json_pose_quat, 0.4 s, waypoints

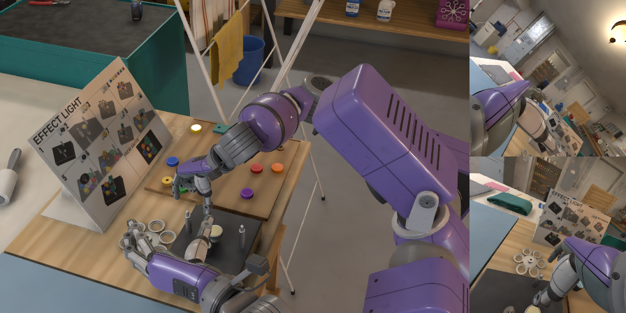R 581 -23 162, 5 15 -99, 96 -28 1, 49, tips 15 2 125, 15 89 126, 6 43 74, -10 40 66. L 482 253 404, 47 -88 -8, -88 -47 -4, 96, tips 15 12 123, 21 -106 124, 4 -106 125, -13 -107 122. Base. Camera 210 722 986, 26 -72 -64, -94 -33 -1
{"right": {"position": [0.581, -0.023, 0.162], "rotation": [0.045, -0.796, -0.600, -0.066], "gripper": 0.049, "thumb": [0.015, 0.002, 0.125], "index": [0.015, 0.089, 0.126], "middle": [0.006, 0.043, 0.074], "ring": [-0.010, 0.040, 0.066]}, "left": {"position": [0.482, 0.253, 0.404], "rotation": [0.338, 0.624, -0.389, 0.588], "gripper": 0.096, "thumb": [0.015, 0.012, 0.123], "index": [0.021, -0.106, 0.124], "middle": [0.004, -0.106, 0.125], "ring": [-0.013, -0.107, 0.122]}, "base": [0.000, 0.000, 0.000]}

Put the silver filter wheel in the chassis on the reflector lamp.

{"right": {"position": [0.656, -0.026, 0.131], "rotation": [0.146, -0.738, -0.641, -0.156], "gripper": 0.027, "thumb": [0.015, 0.017, 0.125], "index": [0.015, 0.071, 0.126], "middle": [0.006, 0.044, 0.074]}}
